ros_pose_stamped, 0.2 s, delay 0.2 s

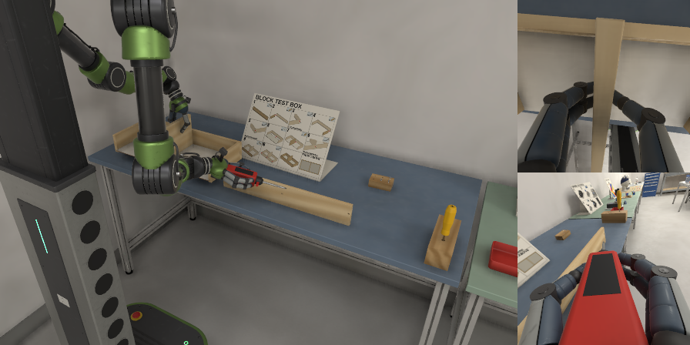R 413 -285 170, 37 -88 -29, -93 -37 -5, 35, tips 0 -26 144, 12 26 146, -12 26 146. L 657 235 143, -1 8 -100, 0 -100 -8, 8, tips 0 13 145, 12 -12 146, -12 -12 146. Base. Camera -629 -934 905, 74 44 -50, 51 -86 -1
right_pose: {position: {x: 0.4126, y: -0.2845, z: 0.1701}, orientation: {x: 0.658, y: -0.463, z: 0.502, w: 0.318}}
right_gripper: {position: 0.0349}
right_thumb: {thumb_x: 0.0000, thumb_y: -0.0260, thumb_z: 0.1440}
right_index: {index_x: 0.0115, index_y: 0.0258, index_z: 0.1458}
right_middle: {middle_x: -0.0115, middle_y: 0.0261, middle_z: 0.1462}
left_pose: {position: {x: 0.6570, y: 0.2347, z: 0.1428}, orientation: {x: -0.999, y: -0.002, z: 0.007, w: 0.041}}
left_gripper: {position: 0.0081}
left_thumb: {thumb_x: 0.0000, thumb_y: 0.0132, thumb_z: 0.1446}
left_index: {index_x: 0.0115, index_y: -0.0121, index_z: 0.1456}
left_middle: {middle_x: -0.0115, middle_y: -0.0117, middle_z: 0.1458}
base: {forward: 0.0000, left: 0.0000, turn_left: 0.000}

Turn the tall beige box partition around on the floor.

right_pose: {position: {x: 0.4118, y: -0.2844, z: 0.1710}, orientation: {x: 0.658, y: -0.464, z: 0.501, w: 0.317}}
right_gripper: {position: 0.0199}
right_thumb: {thumb_x: 0.0000, thumb_y: 0.0131, thumb_z: 0.1230}
right_index: {index_x: 0.0115, index_y: -0.0081, index_z: 0.1309}
right_middle: {middle_x: -0.0115, middle_y: -0.0076, middle_z: 0.1327}
left_pose: {position: {x: 0.6572, y: 0.2339, z: 0.1351}, orientation: {x: -0.999, y: 0.003, z: 0.010, w: 0.037}}
left_gripper: {position: 0.0000}
left_thumb: {thumb_x: 0.0000, thumb_y: -0.0223, thumb_z: 0.1222}
left_index: {index_x: 0.0115, index_y: 0.0184, index_z: 0.1267}
left_middle: {middle_x: -0.0115, middle_y: 0.0208, middle_z: 0.1259}
base: {forward: 0.0000, left: -0.0001, turn_left: 0.000}
